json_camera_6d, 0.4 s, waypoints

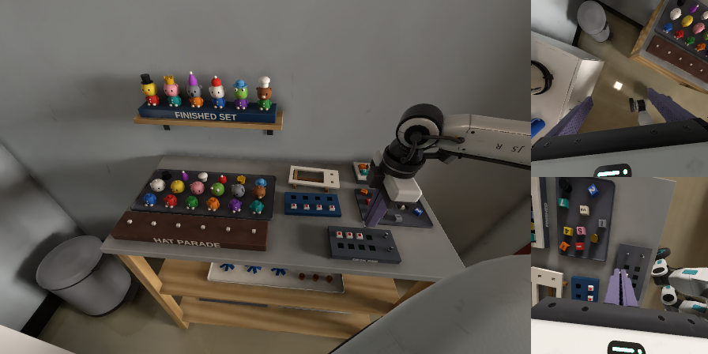R 258 106 554, 0 74 68, -8 67 -74, 3. L -475 49 254, 0 74 67, 88 -32 36, 128. Base. Head -29 42. Camera 518, 0 -74 -67
{"right": {"position": [0.258, 0.106, 0.554], "rotation": [0.997, 0.055, -0.056, -0.078, 0.673, -0.735], "gripper": 0.003}, "left": {"position": [-0.475, 0.049, 0.254], "rotation": [-0.481, -0.588, 0.650, 0.877, -0.324, 0.356], "gripper": 0.128}, "base": [0.000, 0.000, 0.000], "head": [-0.500, 0.736]}

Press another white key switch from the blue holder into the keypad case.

{"right": {"position": [0.268, 0.132, 0.553], "rotation": [0.997, 0.057, -0.061, -0.083, 0.667, -0.740], "gripper": 0.000}, "left": {"position": [-0.475, 0.049, 0.255], "rotation": [-0.481, -0.589, 0.650, 0.877, -0.323, 0.356], "gripper": 0.128}, "base": [0.000, 0.000, 0.000], "head": [-0.500, 0.736]}
